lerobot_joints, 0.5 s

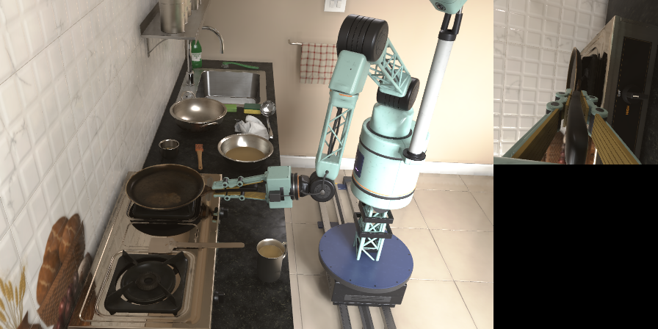R joints -57 53 115 -116 76 80, 740 545 189, 98 -8 -15, -15 2 -99, 18. Torso joints 153. Base. Camera 661 1779 1083, 0 -84 -54, -100 -2 4
{"j1.pos": -56.7, "j2.pos": 53.3, "j3.pos": 115.3, "j4.pos": -116.5, "j5.pos": 75.9, "j6.pos": 79.9, "grip.pos": 10, "t1.pos": 153.0, "forward.pos": 0.0, "left.pos": 0.0, "turn_left.pos": 0.0}

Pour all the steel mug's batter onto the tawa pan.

{"j1.pos": -56.7, "j2.pos": 53.5, "j3.pos": 115.2, "j4.pos": -116.4, "j5.pos": 76.3, "j6.pos": 79.7, "grip.pos": 31, "t1.pos": 153.1, "forward.pos": 0.1, "left.pos": 0.0, "turn_left.pos": 0.0}
